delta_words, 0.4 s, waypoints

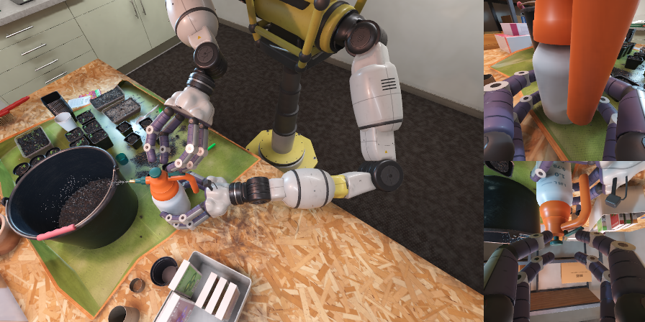R -258 605 429, -42 53 -73, 86 -2 -51, 50, tips 29 -38 235, 29 38 233, -29 38 234, -29 -38 235. L -308 834 400, -98 19 -2, -2 0 100, 100, tips 30 64 234, 29 -61 234, -29 -64 234, -29 66 234. Camera 896, -4 82 57, 100 5 0

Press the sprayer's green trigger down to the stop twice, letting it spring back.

R left 2 down 7 tipaway 1 tipleft 1 open 2t500499500i500501503m500500500r500500500 L right 2 down 1 near 1 tipaway 0 close 15t500476497i500537493m500537493r500463494
